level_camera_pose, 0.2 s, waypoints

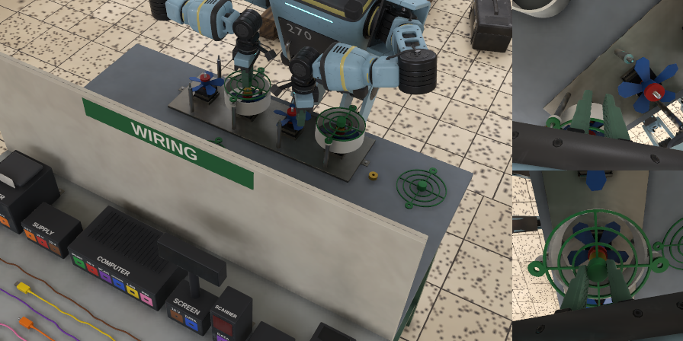R -12 1294 1612, 0 100 0, -33 0 -94, 26. L 147 1291 1425, 0 100 0, -8 0 100, 17. Base. Camera 1445, 1 73 69, 100 -1 0
R497823653500600500467500406026 L537823606500600500492500600017 B500500500

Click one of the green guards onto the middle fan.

R497826653500600500467500406012
